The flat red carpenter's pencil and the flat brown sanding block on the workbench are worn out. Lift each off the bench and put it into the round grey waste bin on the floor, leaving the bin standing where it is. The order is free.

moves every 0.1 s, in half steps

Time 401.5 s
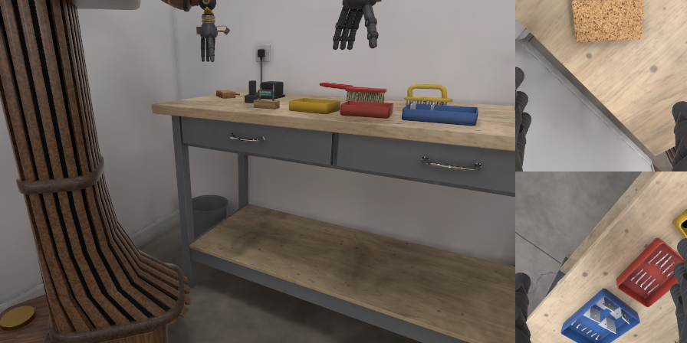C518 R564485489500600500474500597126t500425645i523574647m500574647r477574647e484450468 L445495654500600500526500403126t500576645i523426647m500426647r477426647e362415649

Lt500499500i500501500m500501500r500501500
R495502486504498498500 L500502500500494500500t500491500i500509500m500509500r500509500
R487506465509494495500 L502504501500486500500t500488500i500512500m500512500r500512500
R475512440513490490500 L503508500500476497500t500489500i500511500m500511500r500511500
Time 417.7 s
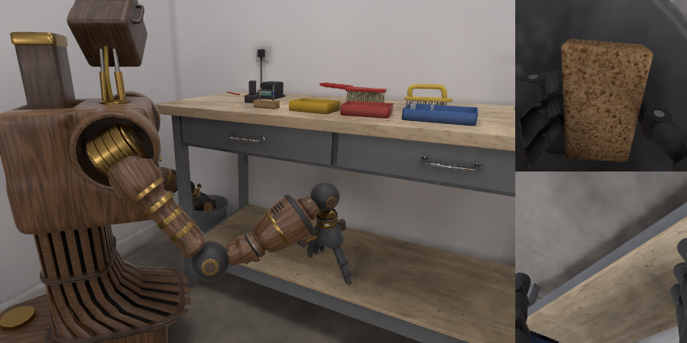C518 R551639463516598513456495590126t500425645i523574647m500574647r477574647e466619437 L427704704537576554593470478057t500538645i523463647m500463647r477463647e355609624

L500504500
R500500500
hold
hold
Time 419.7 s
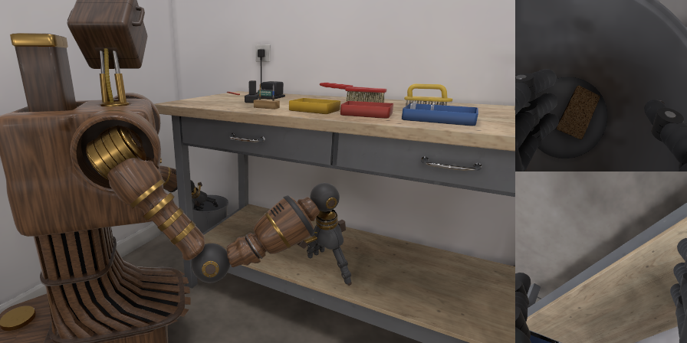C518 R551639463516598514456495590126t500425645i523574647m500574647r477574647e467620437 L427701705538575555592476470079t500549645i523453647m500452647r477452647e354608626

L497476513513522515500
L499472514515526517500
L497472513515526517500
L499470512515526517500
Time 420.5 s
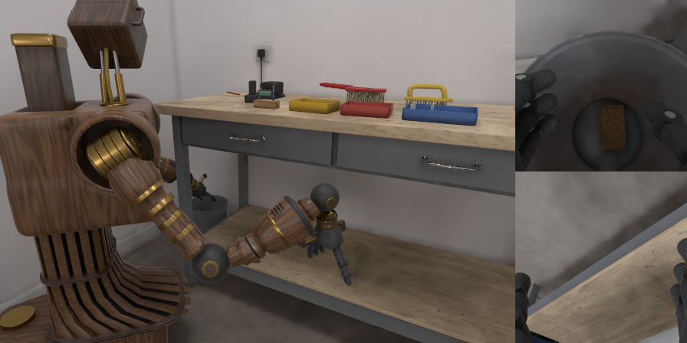C518 R551639463516598514456495590126t500425645i523574647m500574647r477574647e467620437 L427689710541572556574509434079t500549645i523452647m500452647r477452647e350598632

L504474505516526518500
L504476505515526517500
L506476505515526517500
L507476501515526517500
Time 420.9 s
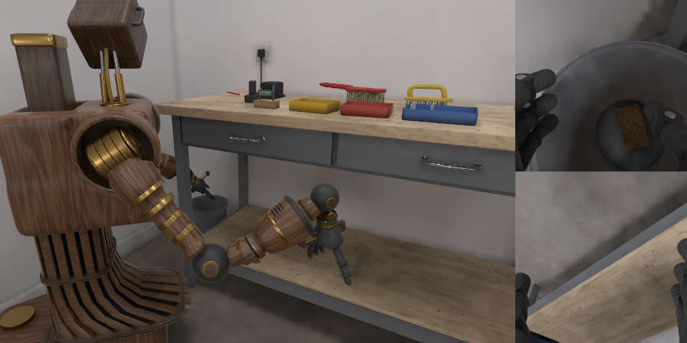C518 R551639463516598514456495590126t500425645i523574647m500574647r477574647e467620437 L428684711543571556557527422079t500549645i523452647m500452647r477452647e349592635

L507476501515526517500
L508478499512526517500
L507482498511524516500
L507486498510520513500
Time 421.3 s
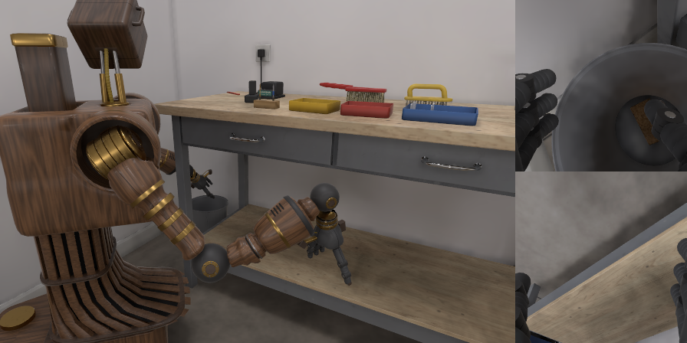C518 R551639463516598514456495590126t500425645i523574647m500574647r477574647e467620437 L430680711544571555539540417079t500549645i523452647m500452647r477452647e349587638

L505488496508516509500
L504492498505512506500
hold
L500498500502502501500
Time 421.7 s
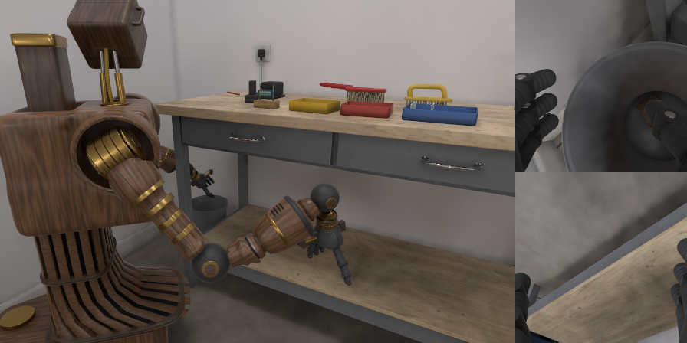C518 R551639463516598514456495590126t500425645i523574647m500574647r477574647e467620437 L431678711545571554526547416079t500549645i523452647m500452647r477452647e349585639

hold
hold
hold
R500496500 L499496502
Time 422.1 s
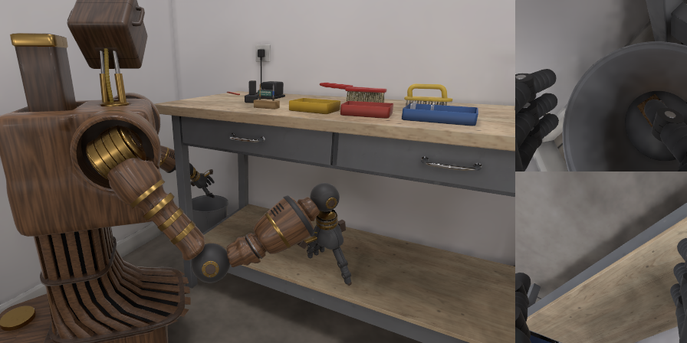C518 R551639463516598514456495590126t500425645i523574647m500574647r477574647e467620437 L431677711546571554526547416079t500549645i523452647m500452647r477452647e349584639

R500488500e502486501 L499488502e500490500
R500478500e502476501 L500480500e500482497
R500472500e500470500 L498472499e500474497
R500468500e500466500 L498466499e498468499
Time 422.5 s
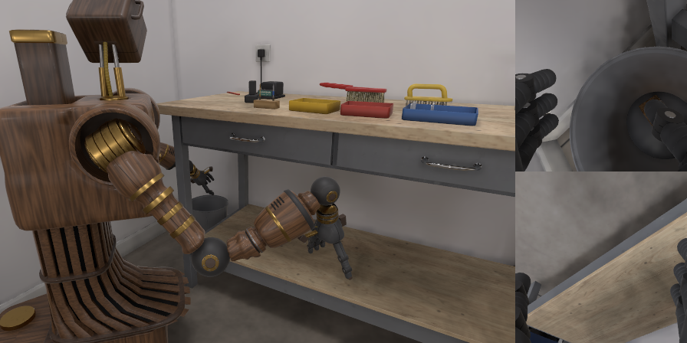C518 R551635463516598514456495590126t500425645i523574647m500574647r477574647e467616437 L431673711546571554526547416079t500549645i523452647m500452647r477452647e349580639

R500462500e500460500 L500460500e500460500
R498454499e503458500 L500454500e500452503
R500448500e504456501 L500448500e501442508
R500450500e504456501 L498450499e501446506
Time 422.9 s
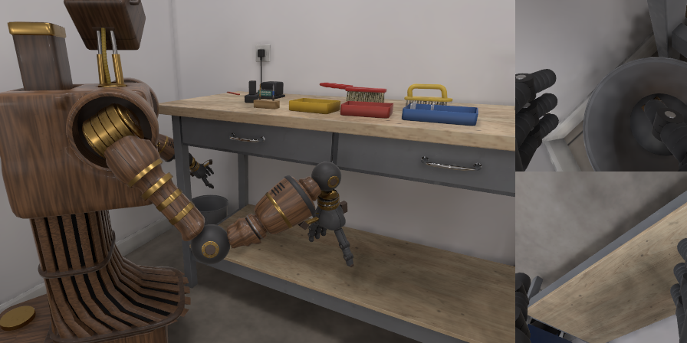C518 R551623463516598514456495590126t500425645i523574647m500574647r477574647e467606437 L431662711546571554526547416079t500549645i523452647m500452647r477452647e349569640

R500456500e502456501 L501454498e500454503
R498460499e500458500 L501458498e500460500
R498460499e500460500 L500460500e500462500
R500458500e502460501 L500460500e500460500
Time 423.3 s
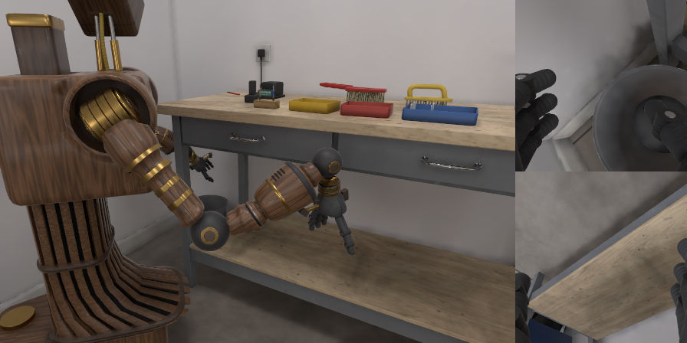C518 R551614463516598514456495590126t500425645i523574647m500574647r477574647e467597437 L431652711546571554526547416079t500549645i523452647m500452647r477452647e349559640

R500460500e502460501 L500462500e500462500
R500460500e502460501 L498460499e500458500
R500462500e500460500 L498460499e500460500
R500462500e500460500 L500460500e500464497
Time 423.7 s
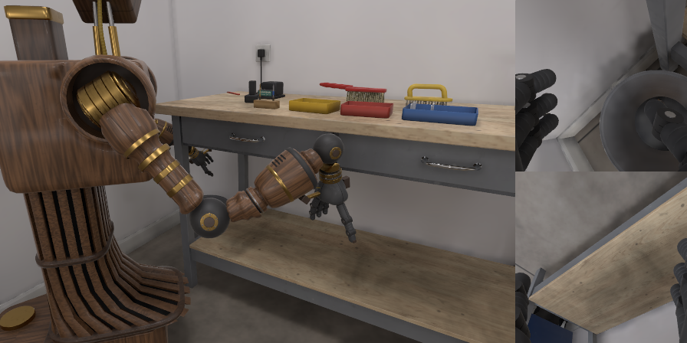C518 R551605463516598514456495590126t500425645i523574647m500574647r477574647e467588437 L431643711546571554526547416079t500549645i523452647m500452647r477452647e349550641

R497460500e500460500 L499460502e500462500
R500460500e500460500 L500460500e500460500
R500462500e502460501 L500460500e500462500
R500458500e502458501 L500458500e500458500
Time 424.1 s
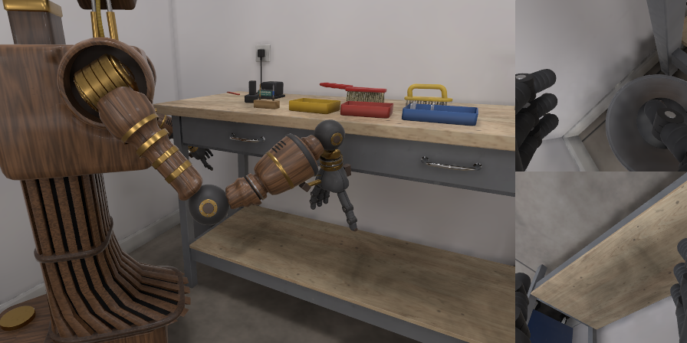C518 R551598463516598514456495590126t500425645i523574647m500574647r477574647e467579437 L431635711546571554526547416079t500549645i523452647m500452647r477452647e349541640

R500458500e500458500 L500458500e500460500
R498458499e500458500 L500458500e500458500
R498460499e500460500 L498460499e498462499
R500458500e502458501 L500458500e500460500
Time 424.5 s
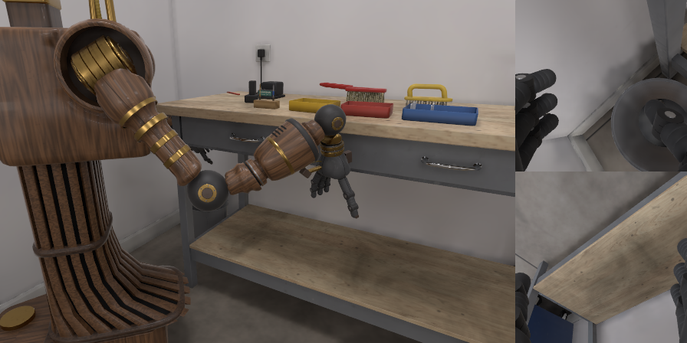C518 R551588463516598514456495590126t500425645i523574647m500574647r477574647e467570437 L431626711546571554526547416079t500549645i523452647m500452647r477452647e349532640

R500458500e502458501 L500458500e500458500
R500458500e502458501 L500458500e500458500
R500458500e500458500 L500458500e500460500
R500456500e502458501 L500456500e500456500
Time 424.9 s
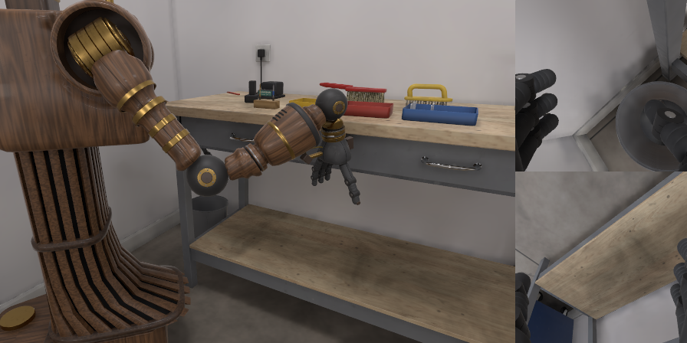C518 R551579463516598514456495590126t500425645i523574647m500574647r477574647e467561437 L431617711546571554526547416079t500549645i523452647m500452647r477452647e349523640

R498458499e500458500 L498458499e500460500
R498458499e500458500 L498458499e500458500
R500458500e502458501 L500458500e500460500
R500460500e502458501 L500458500e500462500
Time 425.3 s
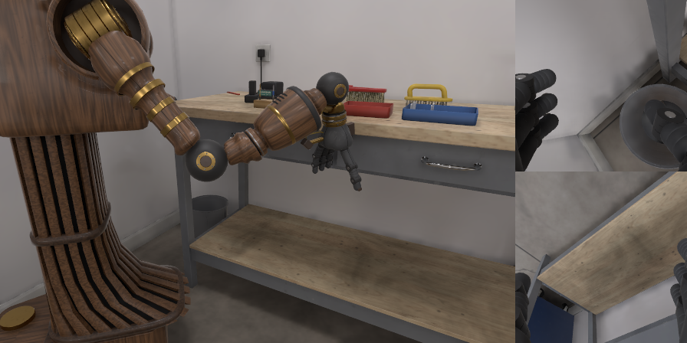C518 R551568463516598514456495590126t500425645i523574647m500574647r477574647e467551437 L431606711546571554526547416079t500549645i523452647m500452647r477452647e349513640

R500458500e502458501 L500458500e500458500
R500458500e502460501 L500458500e500460500
R500462500e500460500 L500462500e500466497
R498470499e497462500 L500470500e499478492
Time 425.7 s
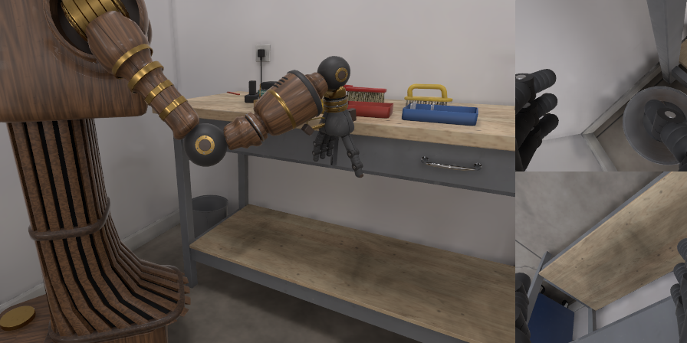C518 R551560463516598514456495590126t500425645i523574647m500574647r477574647e467542437 L431598711546571554526547416079t500549645i523452647m500452647r477452647e349505640

R498478499e497472500 L500478500e499486492
R500486500e500482500 L500486500e500490497
hold
L500496500
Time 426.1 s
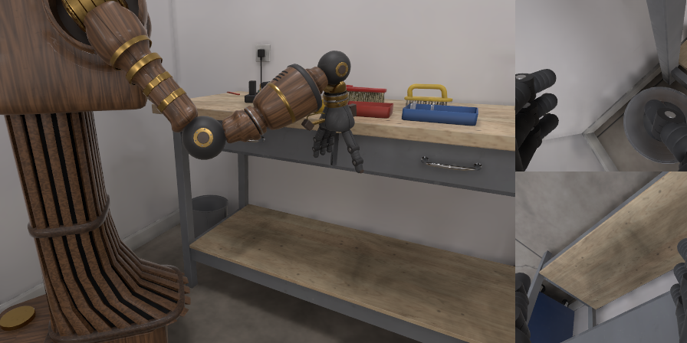C518 R551558463516598514456495590126t500425645i523574647m500574647r477574647e467538437 L431596711546571554526547416079t500549645i523452647m500452647r477452647e349503639

hold
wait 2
Lt500501500i500498500m500499500r500498500
Lt500507502i500487500m500494501r500487500
Lt500512502i500473497m500485501r500473497
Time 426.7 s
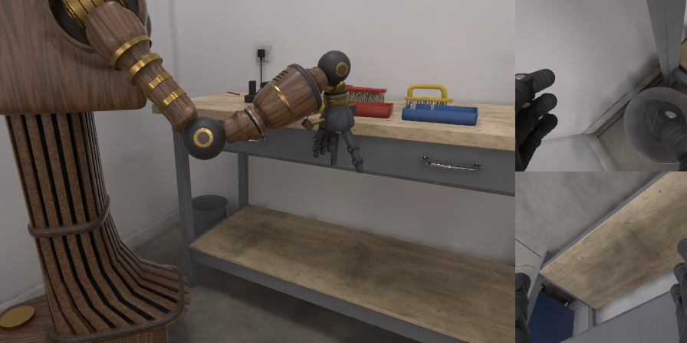C518 R551557463516598514456495590126t500425645i523574647m500574647r477574647e467538437 L431595711546571554526547416080t500550645i523452647m500452647r477451647e349502639

Lt500520501i500459490m500478500r500459490
Lt500519500i500461486m500479499r500461486
Lt500513499i500470485r500470485
Lt500509498i500484489
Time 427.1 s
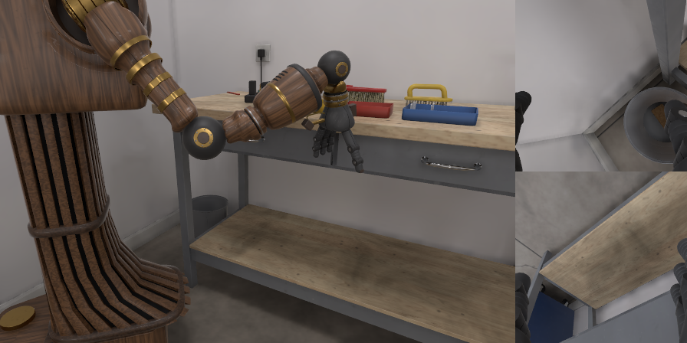C518 R551557463516598514456495590126t500425645i523574647m500574647r477574647e467538437 L431595711546571554526547416126t500571647i523405635m500427647r477405635e349502639

Lr500493494
Li500498498
L499496504500496500500t500495499m500507500
L496486518498488499500t500489500m500512500
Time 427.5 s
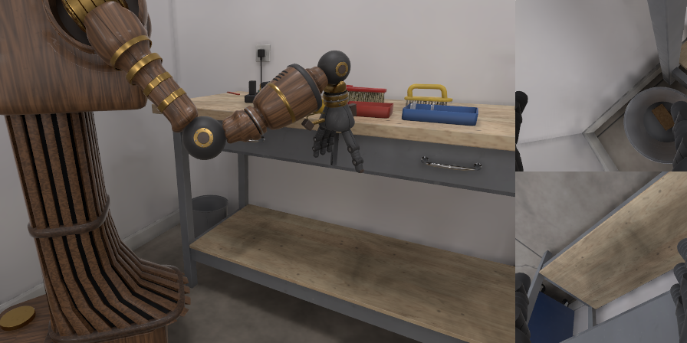C518 R551557463516598514456495590126t500425645i523574647m500574647r477574647e467538437 L431595711545571554527547416126t500574645i523401632m500427647r477398630e349502639

L497474530497480498500t500489500m500511500
L494462541496470499500t500490499m500510499
L493454545496464499500t500492499m500511499
L496450545497462498500t500494500m500511500
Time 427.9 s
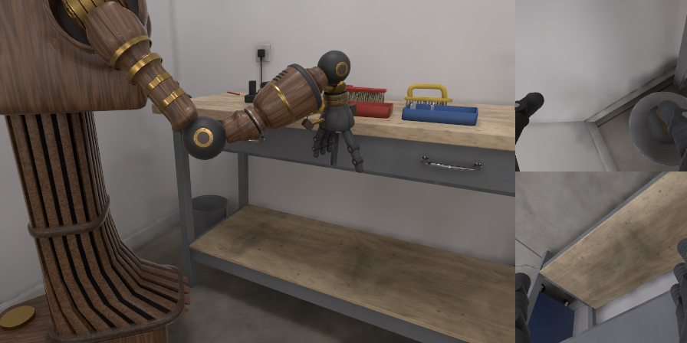C518 R551557463516598514456495590126t500425645i523574647m500574647r477574647e467538437 L429587720534572560545544422101t500561645i523400631m500442647r477398629e352497643

L495448542498462496500t500494500m500512500
L493446538498464496500t500494500m500513497
L494446533497464498500t500493500m500512494
L497444530496464495500t500492499m500513487
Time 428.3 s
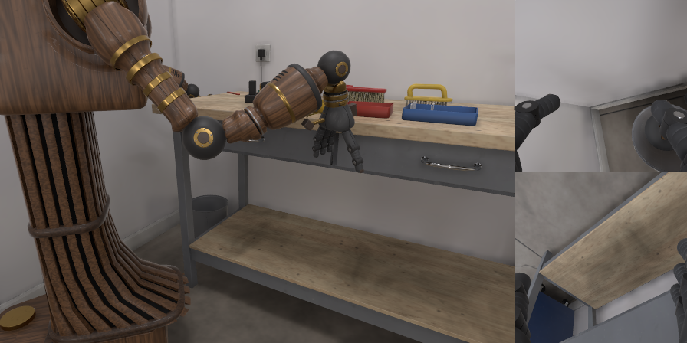C518 R551557463516598514456495590126t500425645i523574647m500574647r477574647e467538437 L427576728517573566567541438080t500555645i523400631m500458644r477398629e356492646

L499440527496464495500t500491500m500512487
L500436523496464495500t500491497m500511490
L501434521496464492500t500490494m500510495
L501434518495464491500t500490490m500509498
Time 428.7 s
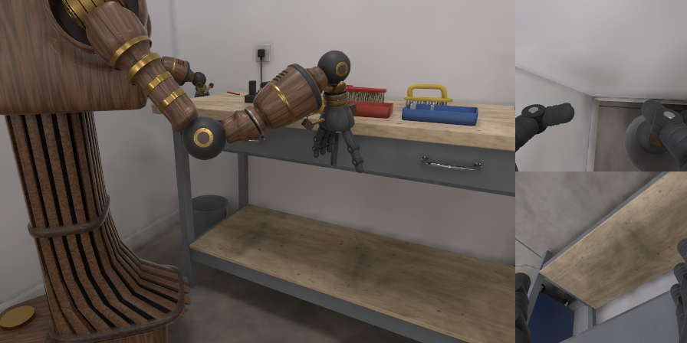C518 R551557463516598514456495590126t500425645i523574647m500574647r477574647e467538437 L427562734503575567584535458056t500545643i523400631m500472631r477398629e361488648

L502434514495464491500t500490488m500505500
L504432508494466488500t500489489m500504500
L506434499493466487500t500490492
L508434493490468487500t500492496m500501500
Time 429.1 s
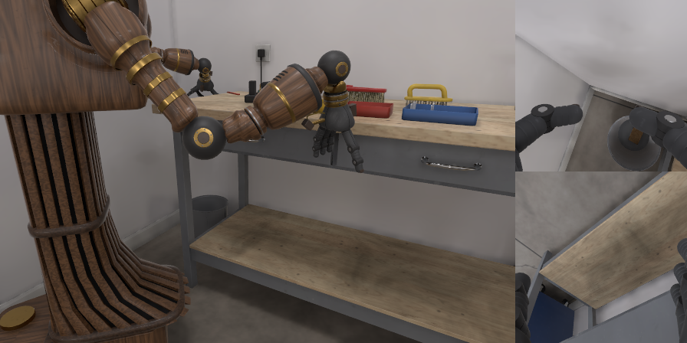C518 R551557463516598514456495590126t500425645i523574647m500574647r477574647e467538437 L428547735492578562595525481036t500531630i523400631m500478631r477398629e364487649

L515436487487470485500t500494499
L522440479485470483500t500495501
L526444470482472484500t500494500i500498498m500503499r500501501
L531448463481476482500t500499500m500501500r500499500
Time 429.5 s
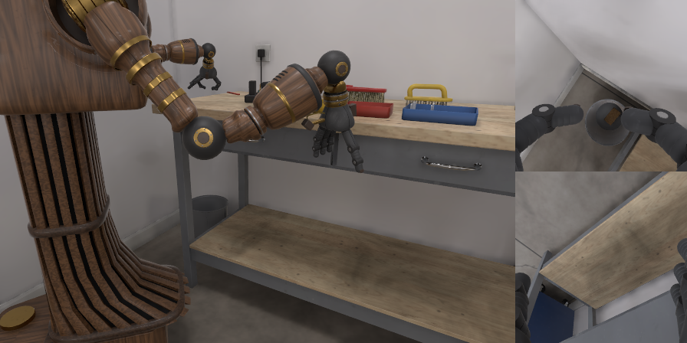C518 R551557463516598514456495590126t500425645i523574647m500574647r477574647e467538437 L431535732490585551599513499030t500526629i523400631m500478631r477398629e370488650

L538456458478478480500t500498499m500504498r500501501
L544466453478478480500t500500501i500496497m500499500r500499500
L551474448476480482500t500500501
L556482445476480482500i500497497
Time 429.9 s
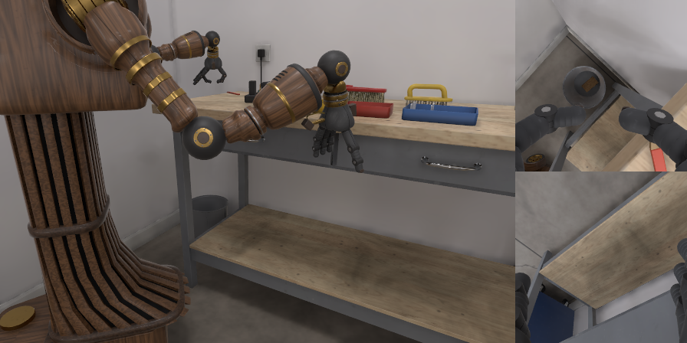C518 R551557463516598514456495590126t500425645i523574647m500574647r477574647e467538437 L442526720497595532599498517027t500524629i523398630m500480630r477397629e379493649

L560490443476480482500i500499499
L568496439474480482500
L569500437474480485500t500500499
L565502442479480488500
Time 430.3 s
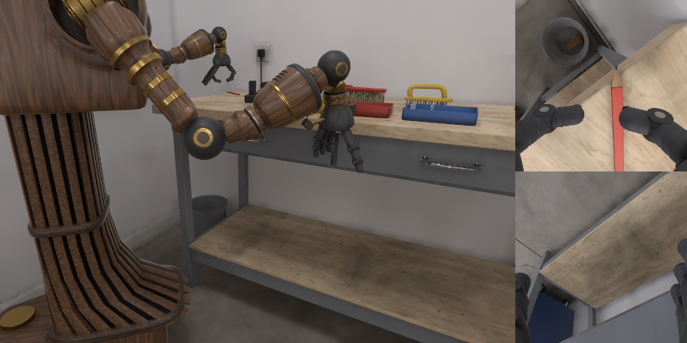C518 R551557463516598514456495590126t500425645i523574647m500574647r477574647e467538437 L457525706506599513594490534028t500524629i523397629m500479630r477399630e392498647

L557504450482484491500
L542504462485488493500
L527502475491492495500
L511502489
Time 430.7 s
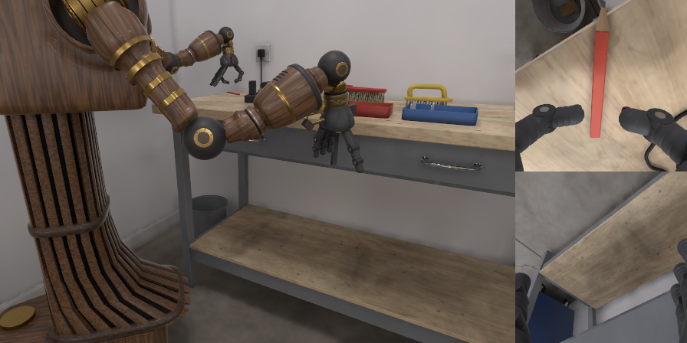C518 R551557463516598514456495590126t500425645i523574647m500574647r477574647e467538437 L467526697510599504589490544028t500524629i523397629m500479630r477399630e400501644

L502500497
hold
hold
hold
L498522499498500506500t500499500
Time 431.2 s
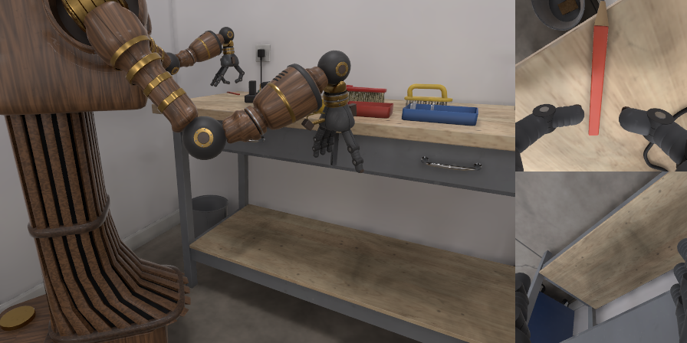C518 R551557463516598514456495590126t500425645i523574647m500574647r477574647e467538437 L467526696510599503589490544028t500524629i523397629m500479630r477399630e400501644

L498544499496500512500t500498499i500501501m500503499r500499499
L501550498496500512500t500499500m500500501
L501546498497500510500t500497499i500502502m500504499
L498534499499500507500t500500501i500500499m500499501r500498498
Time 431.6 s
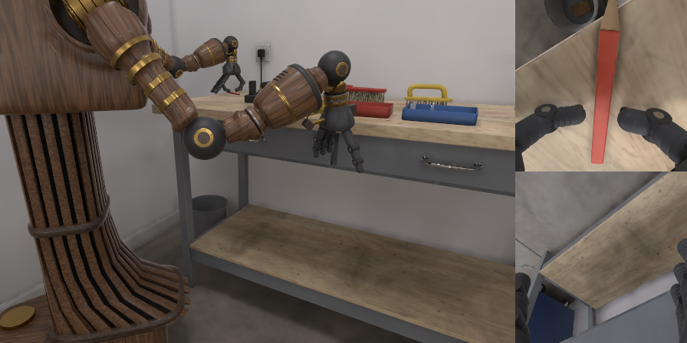C518 R551557463516598514456495590126t500425645i523574647m500574647r477574647e467538437 L467537696501600500590499544024t500522628i523398630m500480630r477399631e405504642

L498522499499500504500
hold
L501504498i500496497
Li500496496
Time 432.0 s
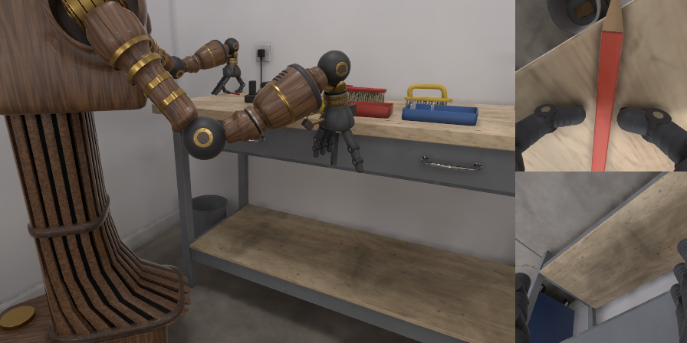C518 R551557463516598514456495590126t500425645i523574647m500574647r477574647e467538437 L467539696500600500590500545025t500522629i523399631m500480630r477399631e406505641

hold
Lt500496501i500499499m500503501
Lm500504500
L500504500t500496500m500505500
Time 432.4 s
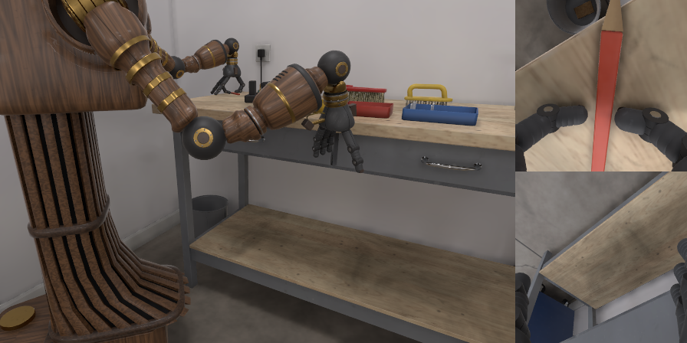C518 R551557463516598514456495590126t500425645i523574647m500574647r477574647e467538437 L467539696500600500590500544021t500520629i523397629m500481630r477399631e406505641

Lt500496500m500505500
R499498502 Lm500505500
Lm500504500
Lt500497500m500504500
Lt500497500m500504500
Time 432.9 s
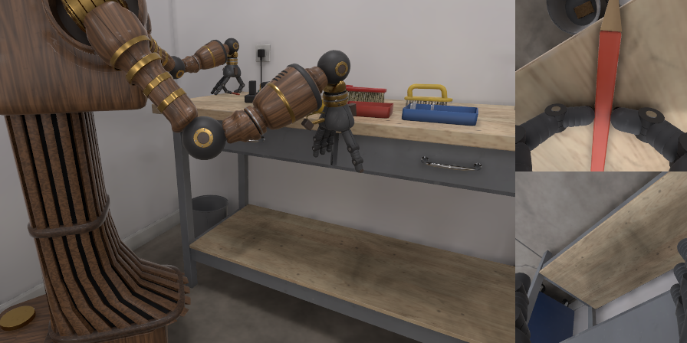C518 R551557463516598514456495590126t500425645i523574647m500574647r477574647e467538437 L467539696500600500590500544011t500516629i523397629m500488630r477399631e406505641

Lt500501500m500501500
Lt500499499i500503503m500504498r500500499
Lt500497498i500506505m500506496r500503503
Li500506505m500507496r500507505
L500502500t500495498i500506505m500507497r500508506
